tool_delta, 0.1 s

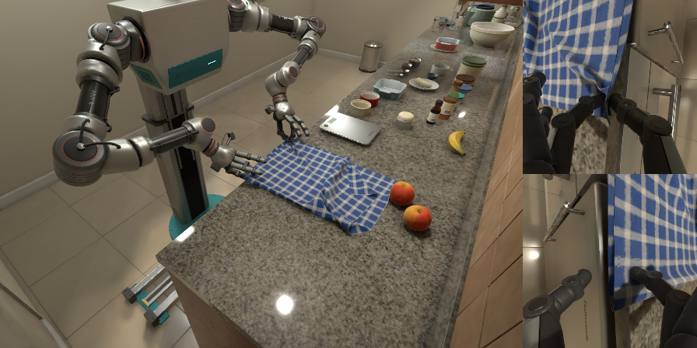R -55 664 768, 71 71 1, 63 -62 -47, 45, tips 0 -31 145, 23 103 129, 0 32 146, -23 103 129. L 109 645 962, 21 71 -67, -62 63 46, 0, tips 0 7 146, 23 -79 145, 0 -10 149, -23 -79 144. Base. Camera 1569, 0 65 76, 100 0 0

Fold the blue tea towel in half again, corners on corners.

R489499494500500500498t500499500i500500500m500499500r500500500 L500500500500500500500t500465475i500501501m500551457r500501500
